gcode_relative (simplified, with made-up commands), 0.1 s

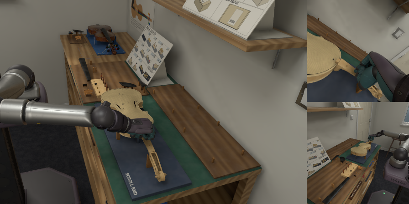R 497 -421 111, 34 9 -94, 94 0 34, 0, tips 21 44 81, 17 48 124, 6 44 74, -10 40 66, -22 39 60. Base. Camera 169 -1175 775, 36 78 -52, 92 -37 8

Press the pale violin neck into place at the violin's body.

G91 G1 X-0.4 Y-0.6 Z7.9
